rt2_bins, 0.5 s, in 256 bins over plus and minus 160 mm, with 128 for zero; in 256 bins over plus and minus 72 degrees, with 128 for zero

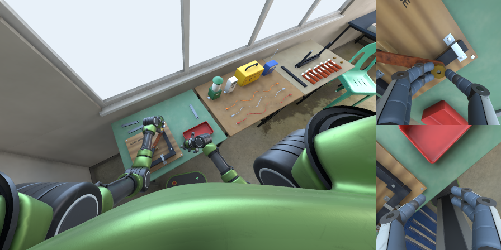R 323 -68 950, 0 0 -100, -32 -95 0, 49, tips 0 -34 145, 12 33 147, -12 33 147. L 542 123 902, -4 1 -100, 89 -45 -4, 19, tips 0 21 144, 12 -16 146, -12 -15 146. Base. Camera 95 -12 1827, 43 -8 -90, -18 -98 0

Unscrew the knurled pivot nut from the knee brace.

0 128 128 128 128 128 128 154 128 128 128 128 128 128 128 128 128 128 128 128 128 128 79 185 128 145 132 128 110 132 128 111 132 128 128 128
